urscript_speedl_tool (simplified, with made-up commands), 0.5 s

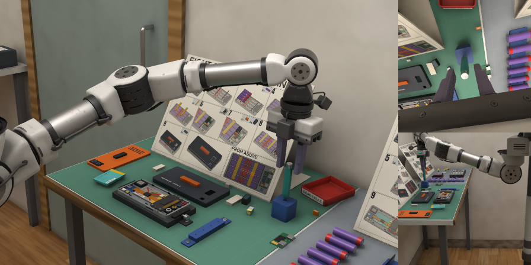R 215 483 1004, -1 100 2, 74 2 -67, 35. Base. Camera 1466, 1 38 92, 100 -3 0

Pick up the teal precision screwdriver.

speedl(in_tool([0.000, 0.000, 0.096, 0.00, 0.01, 0.00]), a=5)
rq_move(174)
set_base([0.000, 0.000, 0.000])
